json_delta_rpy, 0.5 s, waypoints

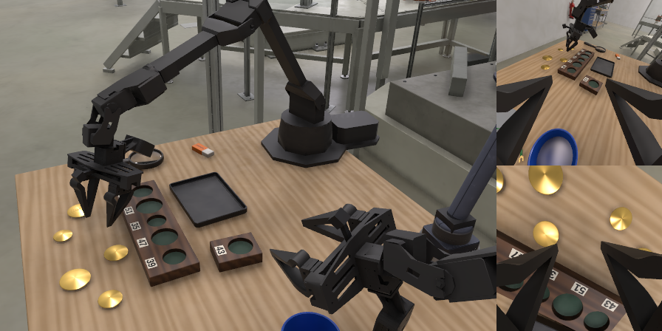R 567 -258 871, 22 18 -96, 65 -76 0, 53. L 322 64 1001, 45 -83 -32, -86 -50 11, 66. Camera 526 500 1400, -27 -82 -51, -95 31 0

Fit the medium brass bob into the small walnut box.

{"right": {"position": {"x": -19.2, "y": 50.0, "z": -38.8}, "rotation": {"roll": -4.5, "pitch": 5.5, "yaw": 0.6}, "grip": 0.81}, "left": {"position": {"x": 0.1, "y": 0.0, "z": 0.1}}}
